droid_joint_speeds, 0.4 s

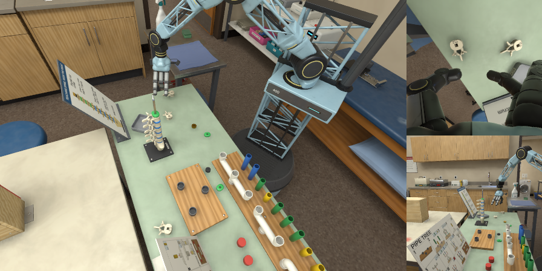R joints 51 50 -19 89 25 47 -119, 407 -651 134, 5 6 -100, 79 61 7, 52, tips 0 -38 160, 30 122 159, 0 37 163, -30 124 157. Torso joints 502. Base. Camera 1106 129 934, -53 -34 -78, -62 78 8

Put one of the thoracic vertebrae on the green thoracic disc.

[0.27, 0.11, 0.16, 0.10, -0.04, -0.23, -0.68, 0.66, 0.000, 0.000, 0.000, 0.000, 0.000, 0.000, 0.000, 0.000, 0.000, 0.000, 0.000, 0.000, 0.000, 0.000, 0.000, 0.000]
